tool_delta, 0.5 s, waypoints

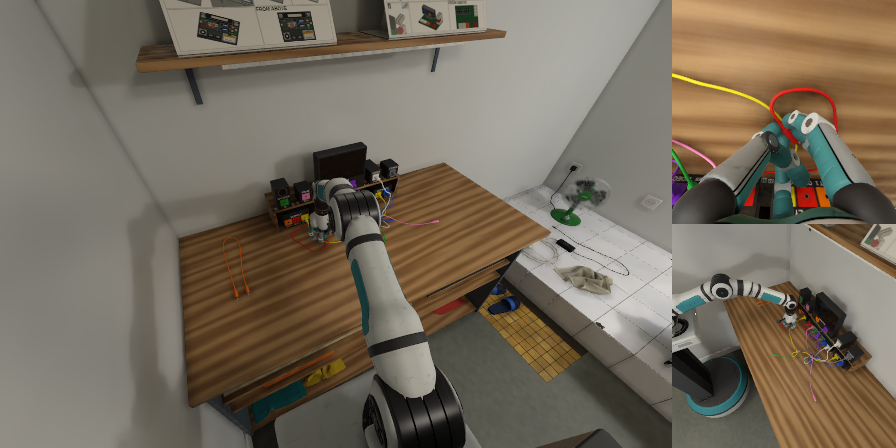R -60 807 782, -4 100 1, -93 -5 36, 25, tips 0 28 99, 11 -4 147, 12 12 148, -11 12 147, -10 -6 147. Base. Camera 835, 0 68 73, 100 0 0

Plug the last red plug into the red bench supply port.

R506522494493497519501t500500501i498502499m496505499r505504499l502506498 B500500500
